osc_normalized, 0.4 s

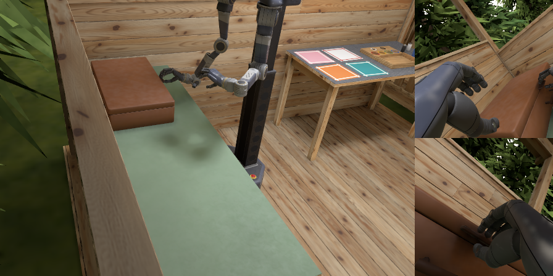R 472 -250 124, 94 -9 -33, 32 -3 95, 19, tips 15 32 124, 21 66 126, 3 66 126, -13 66 122, -27 62 109. L 410 194 316, 32 -70 -64, -27 59 -77, 55, tips 15 -12 124, 21 -82 125, 4 -82 125, -12 -82 121, -27 -81 111. Base. Camera 1277 1703 1165, -42 -70 -58, -88 47 9

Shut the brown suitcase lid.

[-0.001, 0.002, -0.001, 0.000, 0.000, 0.000, 0.33, 0.000, -0.016, 0.007, 0.000, 0.000, 0.000, 0.003, 0.006, 0.000, 0.000, 0.010, 0.000, 0.000, 0.018, 0.000, 0.000, 0.000, 0.000, 0.000, 0.000, 0.000, -0.16, 0.000, 0.000, 0.000, 0.000, 0.000, 0.000, 0.000, 0.000, 0.000, 0.000, 0.000, 0.000, 0.000, 0.000, 0.000, 0.000, 0.000, 0.000]
